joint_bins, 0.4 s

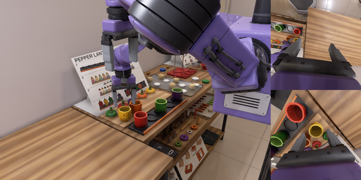R joints 108 -7 54 69 -35 -75 126, 510 75 900, 0 0 -100, 68 73 0, 70. L joints 162 60 44 120 -16 -116 78, 383 259 1153, 0 0 -100, 13 99 0, 94. Torso joints 757. Base. Camera 31 760 1341, 48 -77 -42, -86 -52 -2

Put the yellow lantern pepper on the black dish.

120 125 123 124 123 135 125 191 128 128 128 128 128 128 128 255 128 128 128 128
